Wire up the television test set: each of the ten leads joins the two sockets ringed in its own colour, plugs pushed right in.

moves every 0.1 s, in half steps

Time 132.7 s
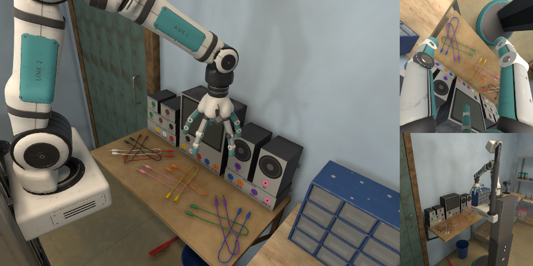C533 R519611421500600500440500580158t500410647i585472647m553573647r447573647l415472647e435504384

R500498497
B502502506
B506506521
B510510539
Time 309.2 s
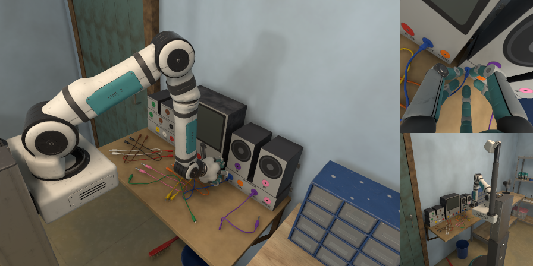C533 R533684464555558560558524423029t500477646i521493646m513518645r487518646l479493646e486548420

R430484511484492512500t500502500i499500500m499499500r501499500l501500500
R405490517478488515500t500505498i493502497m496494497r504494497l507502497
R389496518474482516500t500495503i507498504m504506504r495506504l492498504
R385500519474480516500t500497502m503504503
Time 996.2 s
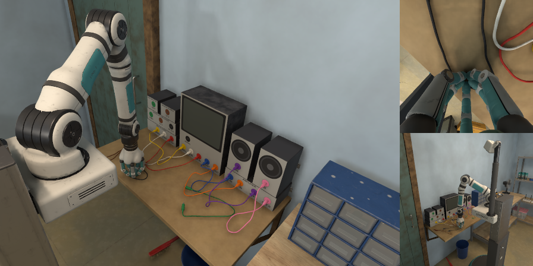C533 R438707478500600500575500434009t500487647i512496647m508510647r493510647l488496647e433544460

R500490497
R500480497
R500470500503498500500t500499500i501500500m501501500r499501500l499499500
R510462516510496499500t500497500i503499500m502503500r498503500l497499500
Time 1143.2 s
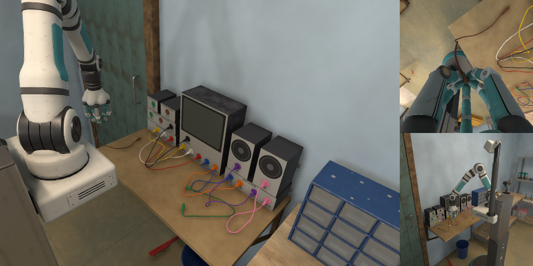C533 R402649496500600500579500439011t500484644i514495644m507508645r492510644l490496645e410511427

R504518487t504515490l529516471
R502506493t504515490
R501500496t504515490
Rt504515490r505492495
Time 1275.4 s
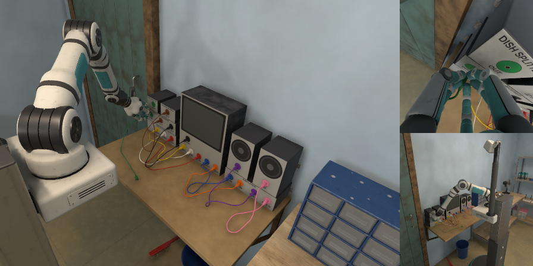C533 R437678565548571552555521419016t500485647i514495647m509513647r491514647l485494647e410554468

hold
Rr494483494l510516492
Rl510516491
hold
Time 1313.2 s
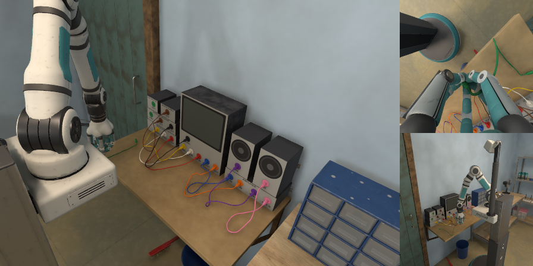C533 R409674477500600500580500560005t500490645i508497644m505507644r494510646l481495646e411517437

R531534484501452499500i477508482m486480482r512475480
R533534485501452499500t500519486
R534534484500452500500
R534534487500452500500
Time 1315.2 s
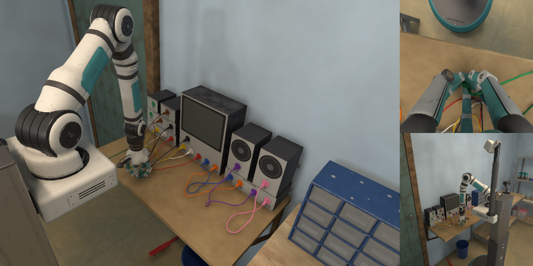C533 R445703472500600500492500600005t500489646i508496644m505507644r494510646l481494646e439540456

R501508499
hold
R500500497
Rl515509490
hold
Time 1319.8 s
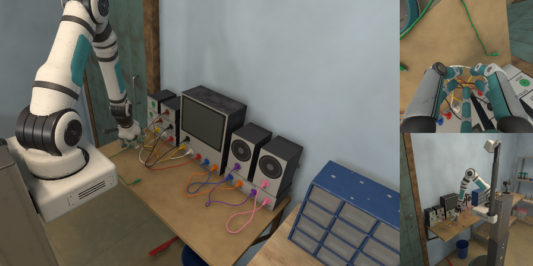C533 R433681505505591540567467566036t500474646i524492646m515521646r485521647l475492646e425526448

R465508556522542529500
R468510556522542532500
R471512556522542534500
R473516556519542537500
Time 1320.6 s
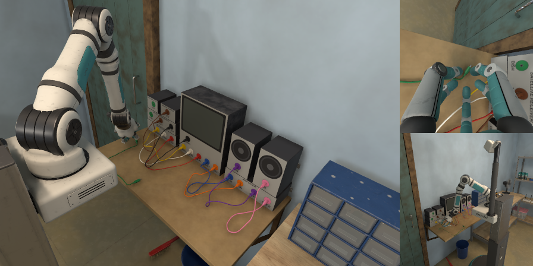C533 R422689533493575565600505505036t500474646i524492646m515521646r485521647l475492646e423544462

R516538551512528530500
R519532537508520520500
R514520520505512511500
R508508509
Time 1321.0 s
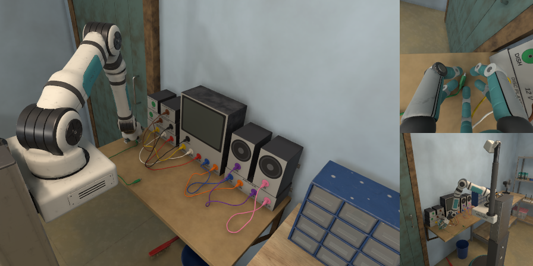C533 R425696542491570571597522490036t500474646i524492646m515521646r485521647l475492646e426555468

hold
hold
hold
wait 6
R501498499500498500500t500502500i498500500m499499500r501498500l501501500
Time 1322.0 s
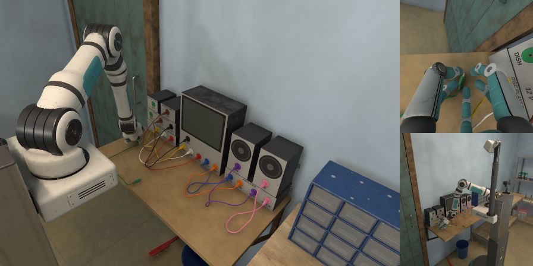C533 R426697543492570571597522490036t500474646i524492646m515521646r485521647l475492646e426556468

R504500499500494500500t500505500i495502500m497496500r503496499l504502500
R504502499500492500500t500509500i492503500m495493500r503496499l508503500
R504502499501490501500t500504500i496502500m496495500r503496500l509503500
R504502499501490501500t500505500i495501500m497496500r502497500l504501500
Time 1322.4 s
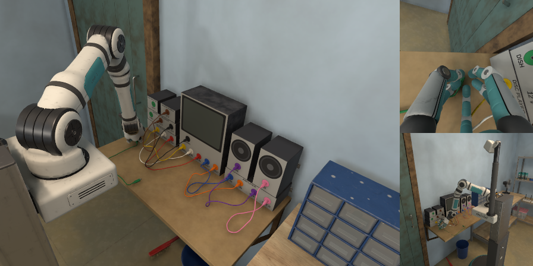C533 R426698543487569571597523496023t500481646i518494646m511516646r488517646l482495646e429557468

R504504499500490500500t500503500i497501500m498497500r502497500l504501500
R503506497500492500500t500501500i499500500m499499500l501500500
R503506497500492500500t500505497i492502496m495493496r505493496l509503496
R503508500501492499500t500501500i499500500m499499500r500499500l501500500
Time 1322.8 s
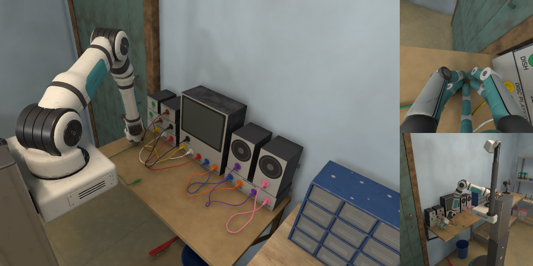C533 R427699543482570570597522503013t500485645i513495645m508511645r491512645l487496645e431558468

R503510500501494499500t500501499i498501499m499499499r500499499l502500499
R503510497500496500500t500507496i490503494m494492494r505492495l509503494
R501510499t500515491i480507486m488483486r512483487l520506486
R500514497t500516490i478507484m487481484r514482485l522507484
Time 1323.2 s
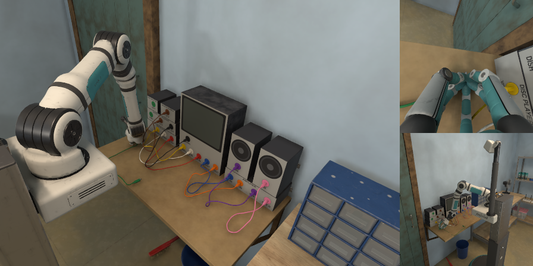C533 R427702544481570569597522505004t500490643i508497642m505507642r494508642l492497642e433561469

R500516497r512484486
R500514497t500512493i483506488m490485488r511485488l517506488
R500512497t500511493i484506488m491487489r510487489l515505489
R499514496t500511493i485506489m491488490r509487490l514505490
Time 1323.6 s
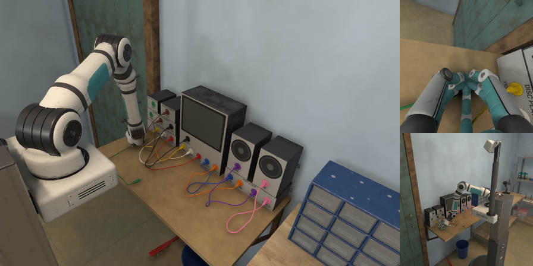C533 R427705544481569570597522505003t500489643i508496642m506506642r495508642l494497641e433564470

R499516496t500510494i486506490m491489491r507489492l512505492
Ri487505491m491489492l511505493
Rt500509495m491490492r506490493l510504494
Rt500495503i506499504m503506504r494506505l490498506
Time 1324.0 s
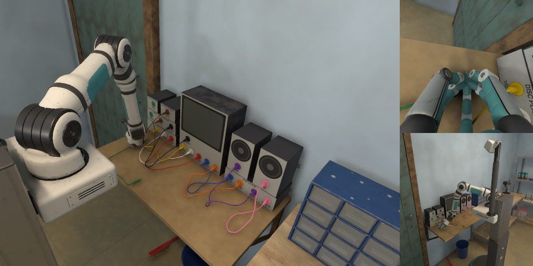C533 R427705544481569570597522505004t500489644i509496643m506507643r496508641l495497641e433565470

Rt500498501i501501501m500502501r497502503l495500503
Rt500497502i505499503m502505503r495504505l489498506
Rr493505506l487499507
R500512497r491505506l485500508
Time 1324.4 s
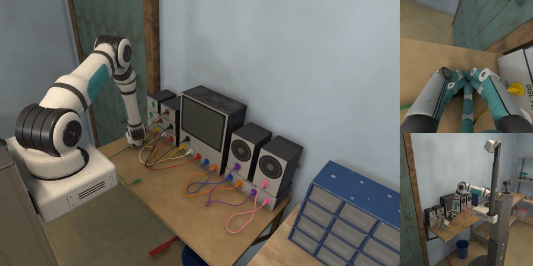C533 R427705544481569570597522505015t500483647i514495646m510512647r496512645l495494641e433565470

Rt500501500r490505506l483500509
R500512497r491503504l481500509
R500514497r491502503l479500509
R500516497r491500502l478500510
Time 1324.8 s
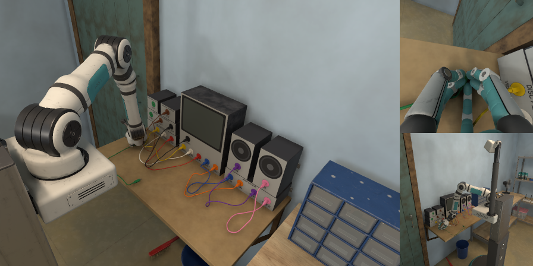C533 R427705544480569570597522506018t500482648i514495647m509513647r493515647l494492642e433565470

Rr491499502l476501510
Rr490499502l474501511
Rl473501511
Rr489498501l471501511
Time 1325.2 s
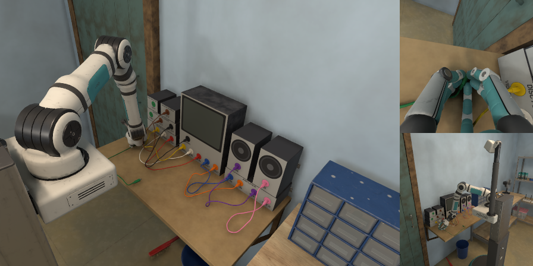C533 R427706544481569570597522506016t500484647i514495647m509513647r493514647l486490647e433565470

Rl477504507
Rr488499502l477505506
R499510496l478506506
R499504496r488498502l478507506
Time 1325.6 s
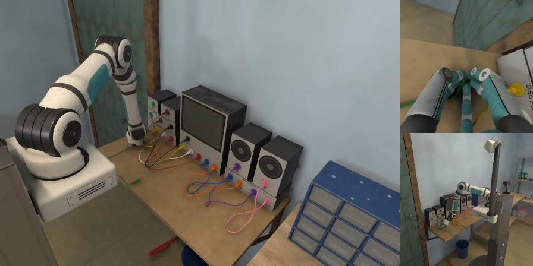C533 R427705544480569570597522506016t500484647i514495647m509513647r491514647l484491648e433565470

R497496494l479508506
R499486493l480509505
R497476491r493496500l483509503
R496468493500502500500r497495499l489509501
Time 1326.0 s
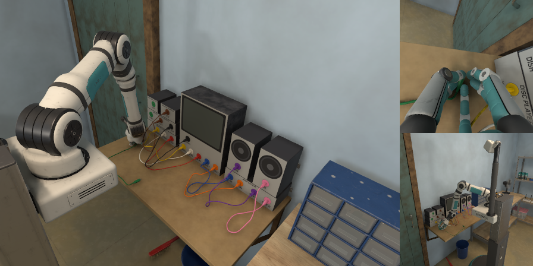C533 R427701544481569569597522505021t500484647i514495647m509513647r482515649l468496653e433561469

R494452497500506500500r499494498l496507499
R493440501500512500500r500494498l506505498
R493434501500518500500r507500499l516497496
R493436504500522500500r509502499l516496496
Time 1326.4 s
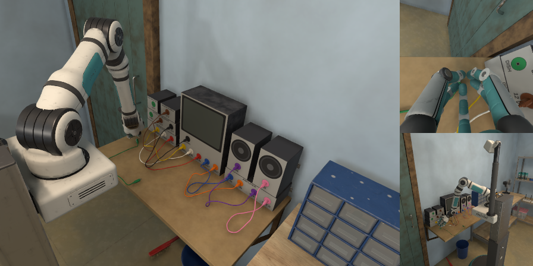C533 R426688544488569571597522495017t500484647i514495647m509513647r485511647l475499650e428551465

R496444510500528500500l513495496
R497454514503534500500l507497497
R500464514503536500500
R501474516500538500500
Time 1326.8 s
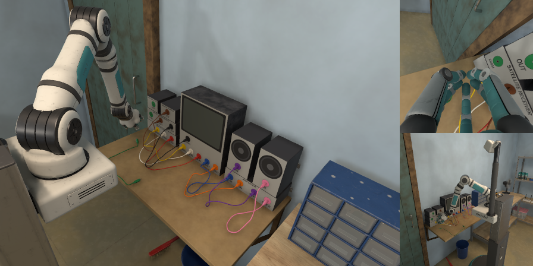C533 R426679548506569572593523470016t500484647i514495647m509513647r490512647l485495646e420543462

R504482516500538500500
R505488517501536499500
R507492519501536499500
R508492520500536500500
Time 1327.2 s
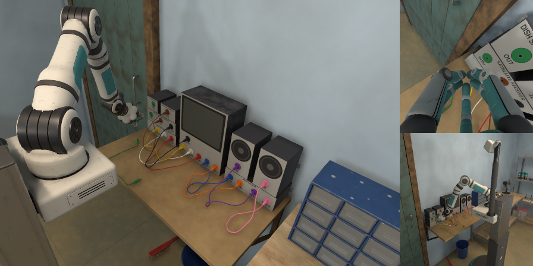C533 R428677553526569568581523446016t500484647i514495647m509513647r490512647l485495646e413543462

R512494521500538500500
R515496524500538500500
R521498527500536500500
R526500533501532499500
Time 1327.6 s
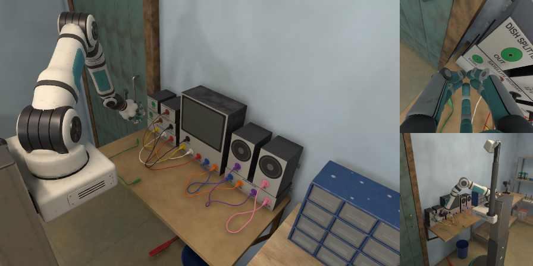C533 R432677559543569558564523426015t500484647i514495647m509513647r490512647l485495646e409548465

R528500532501526499500
R526500527500518500500
R519498517500510500500
R513498507
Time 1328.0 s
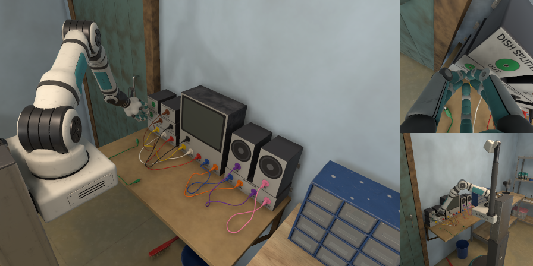C533 R437677565550569553555522419015t500484647i514495647m509513647r490512647l485495646e410554468

hold
hold
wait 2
R501498499
hold
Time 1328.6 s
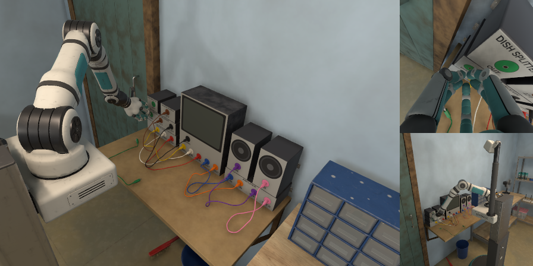C533 R437677565550569553555522419015t500484647i514495647m509513647r490512647l485495646e410554468

R500498497
hold
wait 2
R495498491
R488498481501498501500
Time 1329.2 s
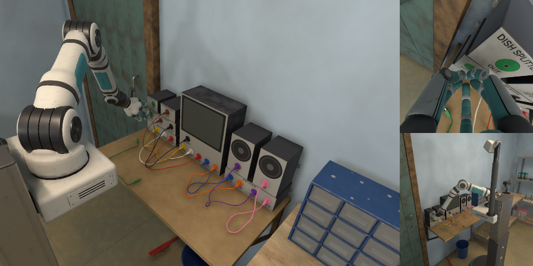C533 R436678564550569553555522420015t500484647i514495647m509513647r490512647l485495646e410554468

R470498460501494501500
R456502440500488500500
R453506426500480500500
R461510421500474500500
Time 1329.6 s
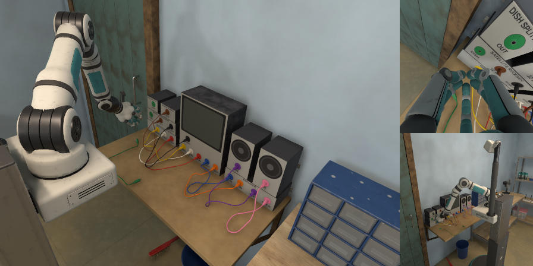C533 R427679551543568559564523427015t500484647i514495647m509513647r490512647l485495646e406548464

R477514430500468500500
R493516443499466501500
R504518452499464501500
R509518458499462501500
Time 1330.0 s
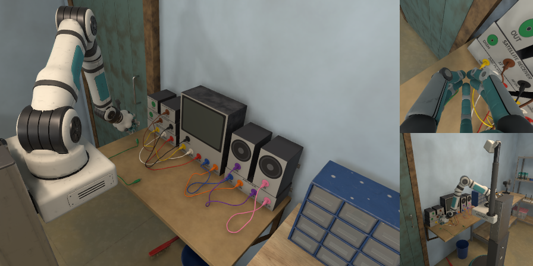C533 R425683540526569568581523446015t500484647i514495647m509513647r490512647l485495646e410544462

R515520464499462499500
R519520465499462499500
R520522466499460501500
R523522469499458501500
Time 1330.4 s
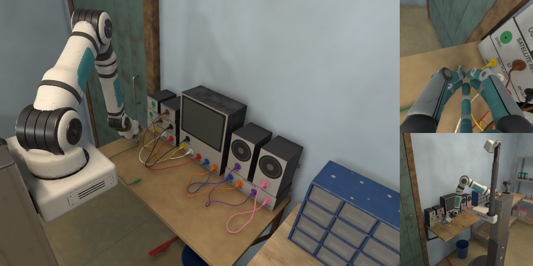C533 R429688533505570571593522472015t500484647i514495647m509513647r490512647l485495646e421545463

R525526471500458500500
R523528472500458500500
R519528476500464500500
R512526480499472501500
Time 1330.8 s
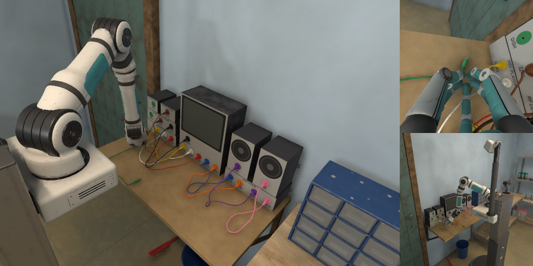C533 R433694528485570570598522499015t500484647i514495647m509513647r490512647l485495646e435550463

R504518487499482501500
R501508496500492500500
R500502497
hold
hold
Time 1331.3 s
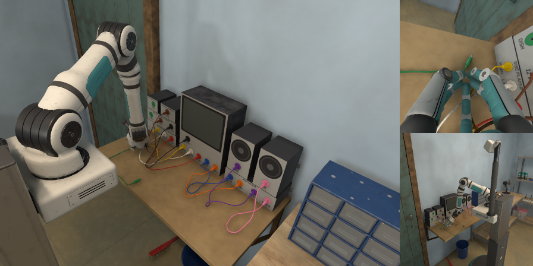C533 R433697527481570568597522504015t500484647i514495647m509513647r490512647l485495646e439553464

hold
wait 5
R497500508500498500500
R494500520
R491500525
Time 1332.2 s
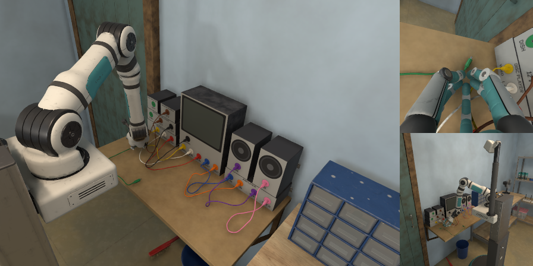C533 R433697529480571568597522505015t500484647i514495647m509513647r490512647l485495646e438553464

R491500525
R491502528500498500500
R491504528
R491506528
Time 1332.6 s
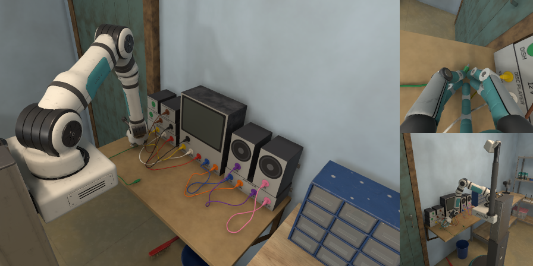C533 R430698536480571568597522506015t500484647i514495647m509513647r490512647l485495646e436556466

R491508525
R493508521501498499500
R494508517
R496510510
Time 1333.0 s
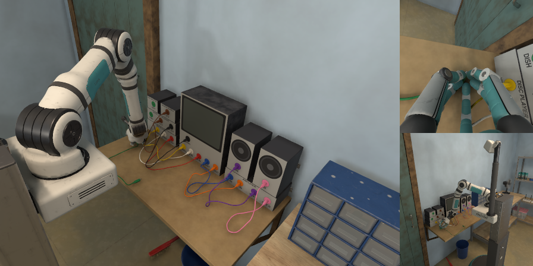C533 R429701541480571568597521507015t500484647i514495647m509513647r490512647l485495646e434559468

R499512504
R500514500
R500514497
R500514497
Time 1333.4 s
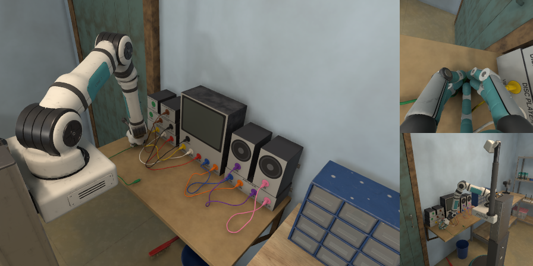C533 R428704542480570568597521507015t500484647i514495647m509513647r492513646l486493646e434562469

R500516497r498500500l499502501
R500514497
R500510497r495500501l497504501
R500508497r494500502l496504502
